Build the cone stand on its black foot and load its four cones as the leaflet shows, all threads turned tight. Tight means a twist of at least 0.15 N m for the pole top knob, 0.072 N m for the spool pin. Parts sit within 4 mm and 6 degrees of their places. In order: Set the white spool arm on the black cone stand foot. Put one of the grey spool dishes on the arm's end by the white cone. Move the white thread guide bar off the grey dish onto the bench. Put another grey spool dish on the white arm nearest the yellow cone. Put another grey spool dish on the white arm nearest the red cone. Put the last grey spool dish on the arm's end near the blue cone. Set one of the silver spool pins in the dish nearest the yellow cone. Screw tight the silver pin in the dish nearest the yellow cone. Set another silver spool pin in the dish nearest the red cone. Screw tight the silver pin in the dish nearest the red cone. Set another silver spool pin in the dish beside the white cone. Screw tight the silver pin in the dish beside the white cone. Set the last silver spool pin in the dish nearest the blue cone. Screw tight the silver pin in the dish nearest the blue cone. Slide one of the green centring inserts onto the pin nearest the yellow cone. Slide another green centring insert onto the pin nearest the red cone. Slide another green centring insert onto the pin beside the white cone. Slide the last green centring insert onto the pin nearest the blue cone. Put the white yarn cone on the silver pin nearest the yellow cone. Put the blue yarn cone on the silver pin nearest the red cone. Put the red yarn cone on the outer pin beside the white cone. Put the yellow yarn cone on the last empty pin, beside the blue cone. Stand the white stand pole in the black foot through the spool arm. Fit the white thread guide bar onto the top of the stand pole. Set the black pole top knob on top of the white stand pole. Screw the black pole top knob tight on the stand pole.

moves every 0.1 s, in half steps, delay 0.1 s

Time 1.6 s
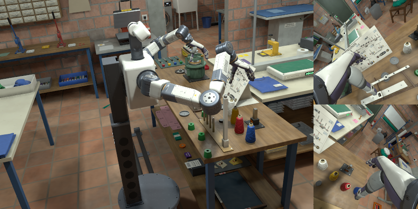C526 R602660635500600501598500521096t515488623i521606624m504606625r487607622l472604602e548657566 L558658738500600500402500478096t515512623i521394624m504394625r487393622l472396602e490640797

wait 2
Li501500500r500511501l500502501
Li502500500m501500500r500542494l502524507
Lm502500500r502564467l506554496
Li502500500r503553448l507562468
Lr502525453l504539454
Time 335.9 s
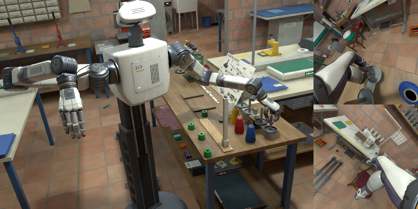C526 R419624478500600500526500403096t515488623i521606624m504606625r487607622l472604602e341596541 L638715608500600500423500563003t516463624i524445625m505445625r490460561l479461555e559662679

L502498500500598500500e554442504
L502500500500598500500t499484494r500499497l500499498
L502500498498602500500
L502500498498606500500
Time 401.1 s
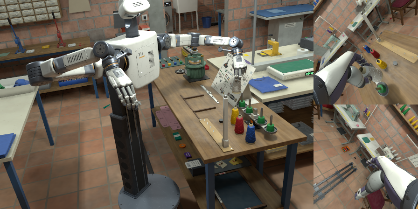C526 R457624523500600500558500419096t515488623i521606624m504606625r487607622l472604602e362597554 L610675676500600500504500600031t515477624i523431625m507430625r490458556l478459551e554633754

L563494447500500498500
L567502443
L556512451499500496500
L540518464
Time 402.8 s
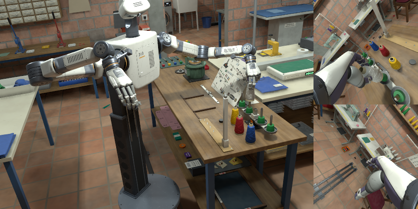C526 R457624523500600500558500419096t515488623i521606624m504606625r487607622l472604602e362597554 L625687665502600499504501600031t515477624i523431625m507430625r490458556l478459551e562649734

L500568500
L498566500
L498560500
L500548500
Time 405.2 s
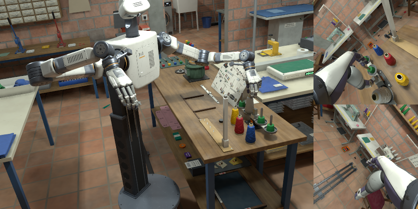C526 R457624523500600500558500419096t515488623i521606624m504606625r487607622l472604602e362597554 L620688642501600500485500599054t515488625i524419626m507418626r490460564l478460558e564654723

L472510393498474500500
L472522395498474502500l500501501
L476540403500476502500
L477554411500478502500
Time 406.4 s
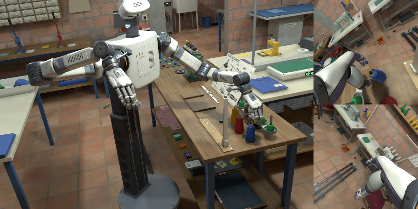C526 R457624523500600500558500419096t515488623i521606624m504606625r487607622l472604602e362597554 L609705603500600500453499589054t515488625i524419626m507418626r490460566l478461559e561667696

hold
hold
L500520500
L500540500500500498500
L498556500
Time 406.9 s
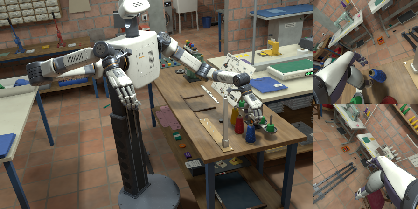C526 R457624523500600500558500419096t515488623i521606624m504606625r487607622l472604602e362597554 L610709603500600500454500589054t515488625i524419626m507418626r490460566l478461559e560668696

L500554500
L500552500
L500544500
L500528500
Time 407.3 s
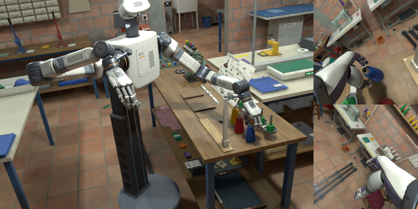C526 R457624523500600500558500419096t515488623i521606624m504606625r487607622l472604602e362597554 L610718603500600500454500589054t515488625i524419626m507418626r490460566l478461559e558670695

hold
hold
hold
Lt500495500i500505500m500506500
hold
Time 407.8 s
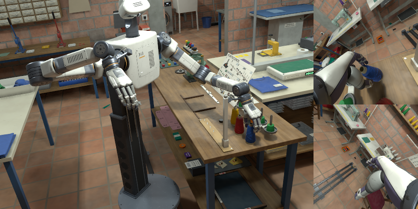C526 R457624523500600500558500419096t515488623i521606624m504606625r487607622l472604602e362597554 L610720603500600500454500589053t515487625i524419626m507419626r490460566l478461559e557671695

Li500505500m500506500
Lt500496500i500505500m500506500
Lt500496500i500506500m500506500
Lt500496500i500506500m500506500
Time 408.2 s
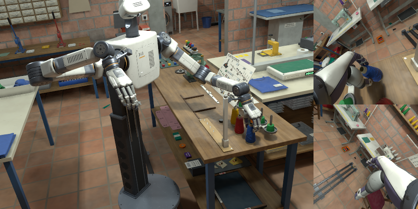C526 R457624523500600500558500419096t515488623i521606624m504606625r487607622l472604602e362597554 L610720603500600500454500589039t515481625i524427626m507427626r490460566l478461559e557671695

Lt500495500i500506500m500506500
Lt500495500i500501500m500506500
Lt500494499i500503499m500503499
Lt501483496i499508498m499507497r500499498l501499498
Lt502473492i498514496m499512494r500500497
Lt503471491i498515496m499514494l501499497
L500492500t503471491i498516496m500515494r500500497
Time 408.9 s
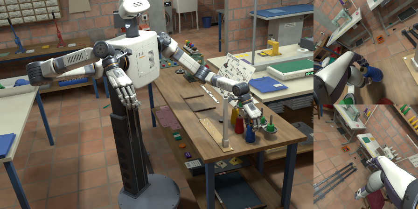C526 R457624523500600500558500419096t515488623i521606624m504606625r487607622l472604602e362597554 L610720603500600500454500589032t515478625i524430625m506431626r490460564l479460558e557671695

L500476500r500500497l500500498
L500462500l500500498
L500458500r500500497l500500498
L498470500
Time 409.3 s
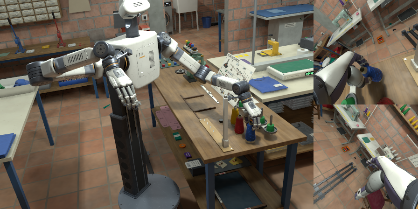C526 R457624523500600500558500419096t515488623i521606624m504606625r487607622l472604602e362597554 L610716603501600500454500589032t515478625i524430625m507431625r490460561l479460555e559669696

L500482498r500499497l500499498
hold
hold
L500500500r499499499l500499498
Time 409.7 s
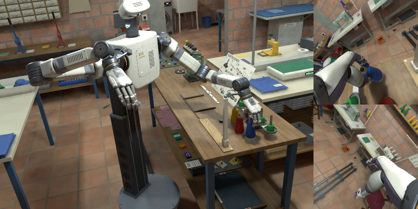C526 R457624523500600500558500419096t515488623i521606624m504606625r487607622l472604602e362597554 L610712603501600500453500589032t515478625i524430625m507431625r490459558l478459553e559669696

L500496502
L503478506
L508456511498498500500r500499499
L513430516498496500500e521474516
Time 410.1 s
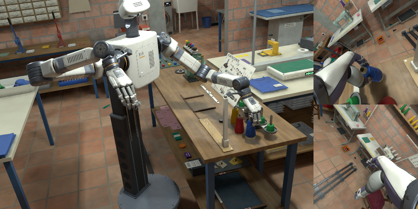C526 R457624523500600500558500419096t515488623i521606624m504606625r487607622l472604602e362597554 L610709603501600500453500588032t515478625i524430625m507431625r490458557l478458551e560668697

L517416523500494500500
L521402525500494500500
L524396528500492500500
L526398532500492502500
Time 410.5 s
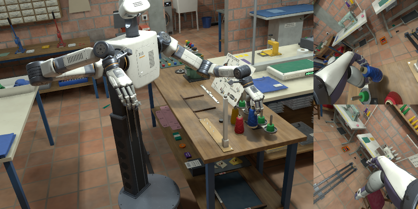C526 R457624523500600500558500419096t515488623i521606624m504606625r487607622l472604602e362597554 L613694607501600499450501587032t515478625i524430625m507431625r490458556l478458551e563663700

L532408541500490500500
L548436558500486500500
L561464574500480500500
L566488581500478502500
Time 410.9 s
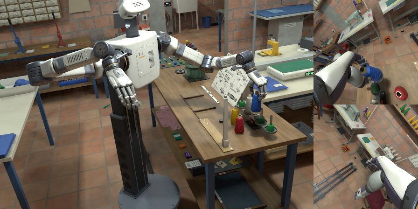C526 R457624523500600500558500419096t515488623i521606624m504606625r487607622l472604602e362597554 L623677619501600499442501581032t515478625i524430625m507431625r490458556l478458551e568655706

L561498574500480500500
L548500558500486500500
L534500542500490500500
L519498523500494500500
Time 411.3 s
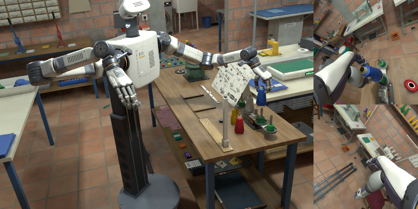C526 R457624523500600500558500419096t515488623i521606624m504606625r487607622l472604602e362597554 L632677630500600499434501575032t515478625i524430625m507431625r490458556l478458551e568654711

hold
hold
hold
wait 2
L497514496
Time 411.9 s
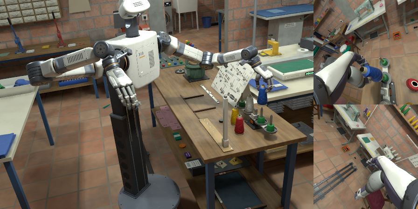C526 R457624523500600500558500419096t515488623i521606624m504606625r487607622l472604602e362597554 L634677632500600499432501574032t515478625i524430625m507431625r490458556l478458551e568653712

L499528494502500500500
L499538494
L500536498
L500544500
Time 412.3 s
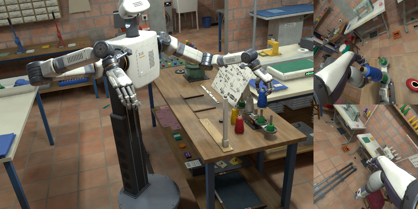C526 R457624523500600500558500419096t515488623i521606624m504606625r487607622l472604602e362597554 L633683631500600500432500574032t515478625i524430625m507431625r490458556l478458551e567655711

L500554502
L500566502
L500568500
L500568500
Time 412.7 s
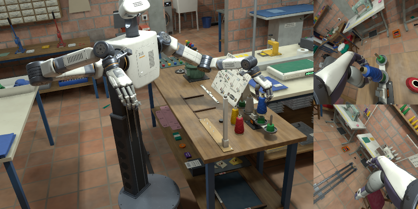C526 R457624523500600500558500419096t515488623i521606624m504606625r487607622l472604602e362597554 L633696632500600500432500574032t515478625i524430625m507431625r490458556l478458551e565659711

L500560500
L498550500
L498534500
L500520500
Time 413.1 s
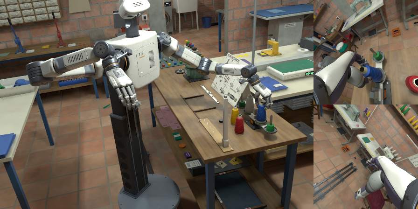C526 R457624523500600500558500419096t515488623i521606624m504606625r487607622l472604602e362597554 L633706631500600500432500574032t515478625i524430625m507431625r490458556l478458551e562663710

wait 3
Lt502478494i499512497m499511496r500499500
Lt501492499i500504499m500504499
Lt500501500i500499500m500499500r500501500
L500496502t500503500i500497500m500497500r500501500
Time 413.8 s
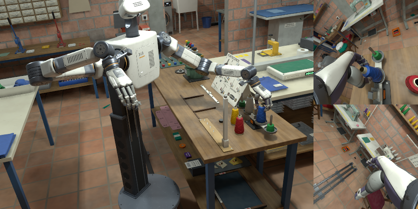C526 R457624523500600500558500419096t515488623i521606624m504606625r487607622l472604602e362597554 L633707631500600500432500574034t515479625i524430626m507431626r490457556l478458551e562663710

L500478502t500505500i499495500m500495500
L498456500t500511499i499488499m500487499r500501504l501502502
L489434498498496500500t500508500i500491500m500490500l501503503
L475426497498490500500t500504500r500501507l500501504
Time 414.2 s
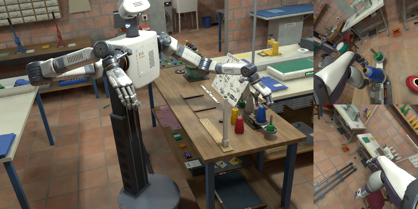C526 R457624523500600500558500419096t515488623i521606624m504606625r487607622l472604602e362597554 L633701632500600500432500573049t515486624i523421625m507422625r490459558l479459552e563662711

L452428495500478500500i500499500l500501503
L429442493502468500500r500500504
L417468491500464502500r500500502l500500502
L415488492500462502500r500500502l500500502
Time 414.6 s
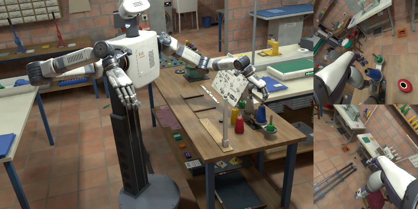C526 R457624523500600500558500419096t515488623i521606624m504606625r487607622l472604602e362597554 L621688630501600500419501559054t515488625i524419625m507418626r490460564l478461556e562662715

L419522491500462502500
L423548490500464500500l500500502
L433568492500470502500e465538496
L448572495500478502500l501500502
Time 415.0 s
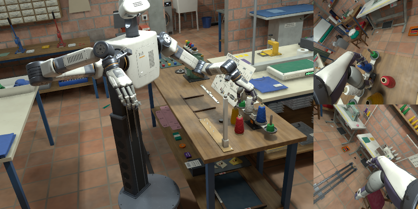C526 R457624523500600500558500419096t515488623i521606624m504606625r487607622l472604602e362597554 L606695629500600499408501538054t515488625i524418625m507418626r490460566l478461558e555669714

L465564496502484500500
L475550497502488500500
L486526499
hold
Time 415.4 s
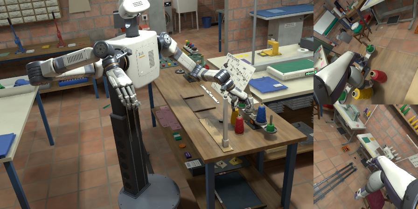C526 R457624523500600500558500419096t515488623i521606624m504606625r487607622l472604602e362597554 L600705628500600500405500530054t515488625i524418625m507418626r490460566l479461560e551674713

hold
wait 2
L502520500
L502540500498500500500
L500558500
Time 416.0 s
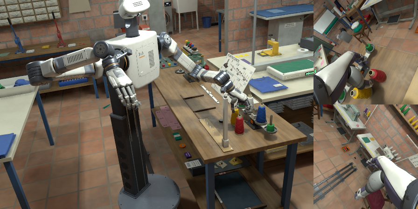C526 R457624523500600500558500419096t515488623i521606624m504606625r487607622l472604602e362597554 L600709628500600500405500530054t515488625i524418625m507418626r490460566l479461560e550675714

L500556500
L498552500
L500544500
L500528500
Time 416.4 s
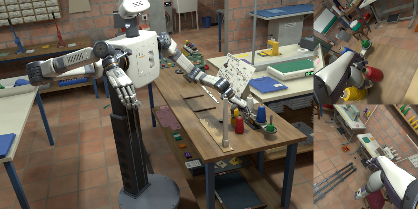C526 R457624523500600500558500419096t515488623i521606624m504606625r487607622l472604602e362597554 L600719628500600500405500530054t515488625i524418625m507418626r490460566l479461560e547677714

hold
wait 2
Lt500495500i500505500m500505500
hold
Li500505500m500505500
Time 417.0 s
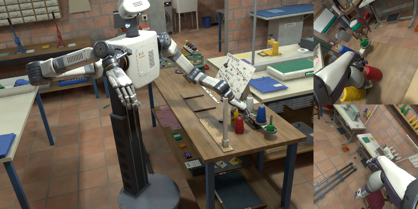C526 R457624523500600500558500419096t515488623i521606624m504606625r487607622l472604602e362597554 L600720628500600500405500530050t515486625i524421625m507421626r490460566l479461560e546677714

Lt500496500i500505500m500505500
Lt500496500i500505500m500506500
Lt500496500m500506500
Lt500495500i500504500m500506500
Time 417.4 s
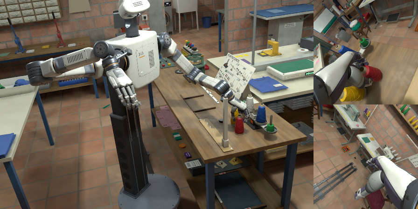C526 R457624523500600500558500419096t515488623i521606624m504606625r487607622l472604602e362597554 L600720628500600500405500530039t515481625i524427625m507427626r490460566l479461560e546677714

Lt500495500i500504500m500501500
Lt500500499i500504500
Lt500494499i500501500m500504499
Lt501483496i499506498m499510496r500500498l500500498
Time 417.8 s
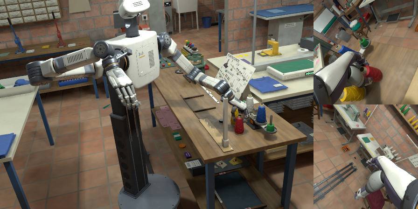C526 R457624523500600500558500419096t515488623i521606624m504606625r487607622l472604602e362597554 L600720628500600500405500530036t515481625i524430625m507429626r490460566l479461560e546677714

Lt502472493i499511497m499514495r500500497
L500492500t503470491i499513497m499515495l501500497
L500476500r500500497
L500464500i498513497m500515495r500500497l501499497
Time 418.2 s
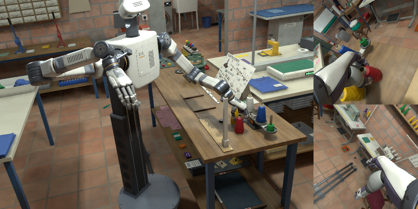C526 R457624523500600500558500419096t515488623i521606624m504606625r487607622l472604602e362597554 L600720628500600500405500530032t515478624i524430625m506430625r490460563l479461557e547677714

L500460500t502472491
L498470500r500500497l500500498
L500482498l500500498
Lr500499497l500500498
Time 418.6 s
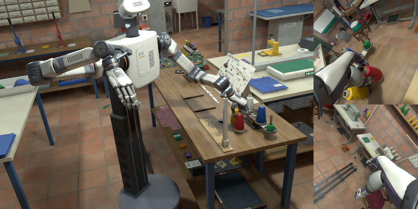C526 R457624523500600500558500419096t515488623i521606624m504606625r487607622l472604602e362597554 L600713628500600500405500530032t516477624i524430625m507430626r490460560l479460554e548676714

hold
Ll500499498
L500496502r499499498
L502480510
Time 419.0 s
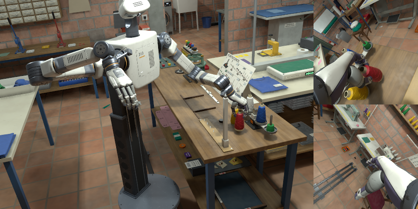C526 R457624523500600500558500419096t515488623i521606624m504606625r487607622l472604602e362597554 L600713628500600500405500530032t516477624i524430625m507430626r490459557l479459552e548676714

L506458519e515482517
L510432531i498514496r500498499l500499499e523472526
L513416538e526466530
L514404544e526464532
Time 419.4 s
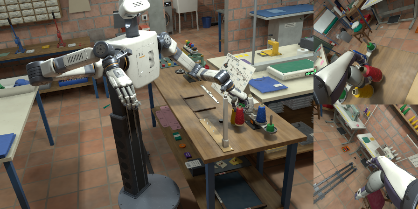C526 R457624523500600500558500419096t515488623i521606624m504606625r487607622l472604602e362597554 L602701633500600499405500530032t516477624i523430625m507430626r490457556l478458551e552671718

L515400546e528460531
L515400550
L519404556
L523418571
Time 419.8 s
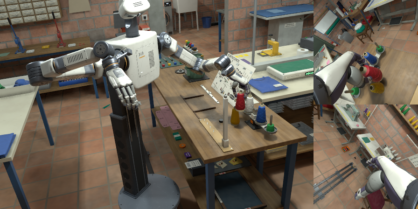C526 R457624523500600500558500419096t515488623i521606624m504606625r487607622l472604602e362597554 L605682643500600499405500530032t516478624i523430625m507430626r490457556l478458550e556663725

L528438584502500500500
L531466600
L534486606
L534500607
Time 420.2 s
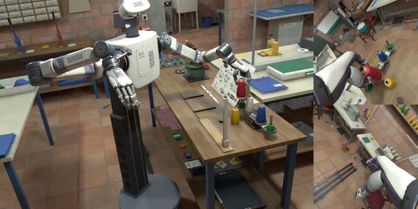C526 R457624523500600500558500419096t515488623i521606624m504606625r487607622l472604602e362597554 L611674661500600500405500530032t516478624i523430625m507430626r490457556l478458550e554654740

L534506606500500498500
L533512600
L529514590
L524512573
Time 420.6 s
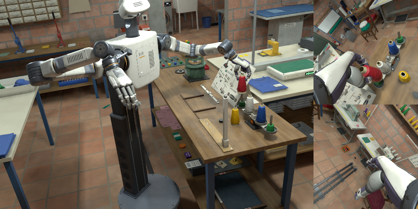C526 R457624523500600500558500419096t515488623i521606624m504606625r487607622l472604602e362597554 L617676681501600500405501530032t516478624i523430625m507430626r490457556l478458550e546646755

L518510554
L509506529
L504502511502498498500
hold
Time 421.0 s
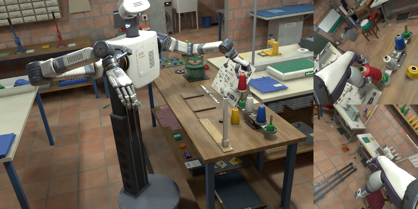C526 R457624523500600500558500419096t515488623i521606624m504606625r487607622l472604602e362597554 L620678688501600500405501530032t516478624i523430625m507430626r490457556l478458550e542646757

L500498498502500500500
Lt501472491i499514496
hold
hold
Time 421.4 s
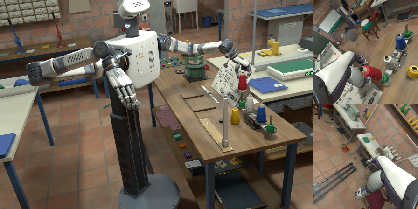C526 R457624523500600500558500419096t515488623i521606624m504606625r487607622l472604602e362597554 L620678688501600501405501530032t515478624i524430625m507430626r490457556l478458550e543646757

L500514502498500500500
L500526502
L498536502
L500536502
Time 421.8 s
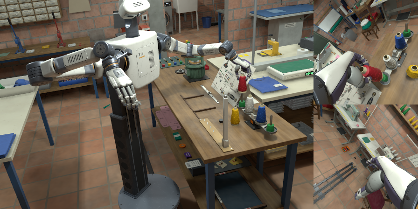C526 R457624523500600500558500419096t515488623i521606624m504606625r487607622l472604602e362597554 L620681688501600500405501530032t515478624i524430625m507430626r490457556l478458550e542647757

L500546500
L500556500
L500564500
L500568500
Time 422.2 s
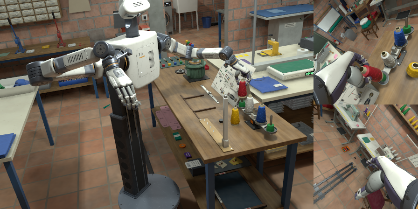C526 R457624523500600500558500419096t515488623i521606624m504606625r487607622l472604602e362597554 L620692688501600500405501530032t515478624i524430625m507430626r490457556l478458550e539652756

L500568500
L498562500
L498548500
L500534500
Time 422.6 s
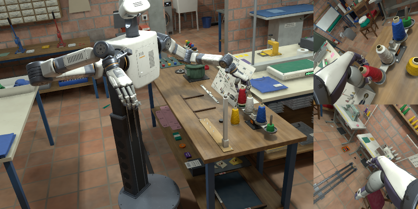C526 R457624523500600500558500419096t515488623i521606624m504606625r487607622l472604602e362597554 L620704689501600500405501530032t515478624i524430625m507430626r490457556l478458550e536658754

L502518500
L502510502t503472491m499516494
L502502502
hold
